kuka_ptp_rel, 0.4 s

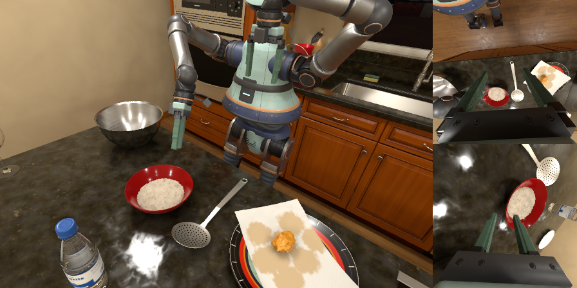R joints 117 3 -128 77 -73 42 -49, 577 31 120, 44 22 -87, 76 42 49, 38. L joints 152 36 -120 96 138 -99 50, 365 188 346, 0 0 -100, 0 100 0, 80. Torso joints 389. Camera 1008 558 576, -64 -53 -55, -66 75 4

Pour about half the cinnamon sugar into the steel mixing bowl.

R: PTP_REL {A1 -0.71, A2 -0.25, A3 -0.07, A4 -0.94, A5 -0.06, A6 -0.31, A7 0.33}
L: PTP_REL {A1 -0.01, A2 -0.04, A3 0.01, A4 -0.16, A5 0.01, A6 -0.09, A7 -0.08}
